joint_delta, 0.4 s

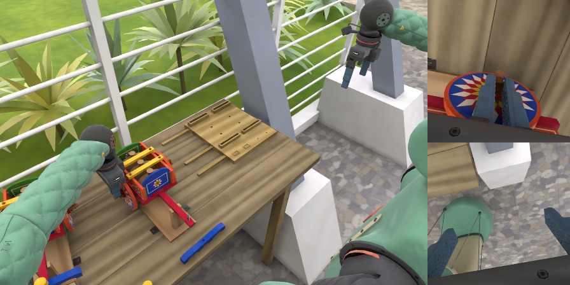R joints 127 86 -96 134 -66 110 -128, 450 -439 301, 0 0 -100, 0 -100 0, 110. L joints 117 55 -123 107 -79 76 136, 748 344 88, 0 0 -100, 100 0 0, 10. Torso joints 555. Base. Camera 103 526 833, 54 -50 -67, -68 -73 0

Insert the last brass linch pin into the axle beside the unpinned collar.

L500501500502495497502511 B500500500
